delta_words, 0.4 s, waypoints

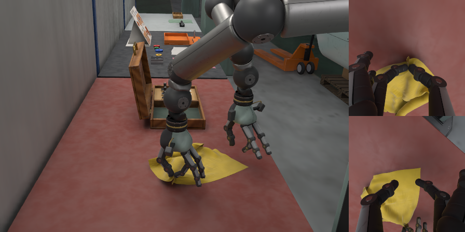R 222 540 1029, 0 100 0, 62 0 -78, 36, tips 0 -27 145, 23 102 129, 0 26 147, -23 103 129. L 15 567 892, 0 100 -1, -95 0 31, 0, tips 0 12 143, 23 -77 145, 0 -5 144, -23 -77 145. Base. Camera 611, 1 40 92, 100 -2 0

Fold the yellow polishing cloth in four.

R right 1 down 33 near 3 tipaway 0t500500500i500500500m500499500r500500500 L right 0t500481490i500499500m500528483r500499500 B500500500
